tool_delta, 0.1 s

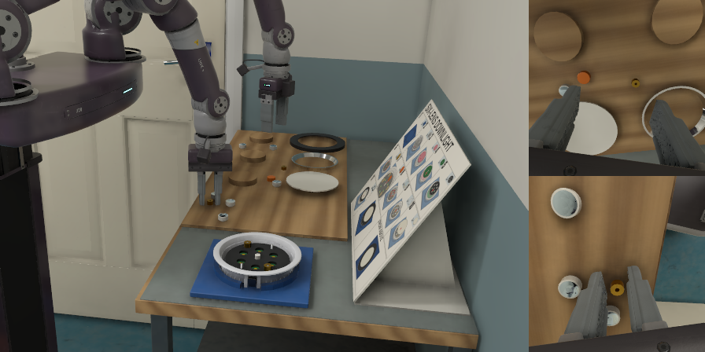R -104 527 1218, -1 100 0, -99 0 -12, 24. L 40 413 1446, 0 100 -1, 45 1 89, 72. Base. Camera 553, 1 36 93, 100 -4 0

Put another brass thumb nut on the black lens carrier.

R500500502500500500500 L500500500500500500500 B500500500
